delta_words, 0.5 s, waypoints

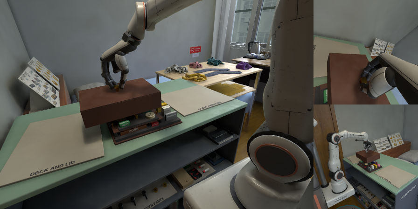R -183 219 662, -5 100 3, -94 -6 35, 17, tips 21 47 176, 34 86 178, 8 85 177, -14 60 80, -31 59 73. Base. Camera 419, -2 44 90, 100 5 0

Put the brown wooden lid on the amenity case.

R right 88 down 5 away 5 ccw 2 tipright 1 close 15t502520494i498489497m500492496r500500500l501500500 B500500500
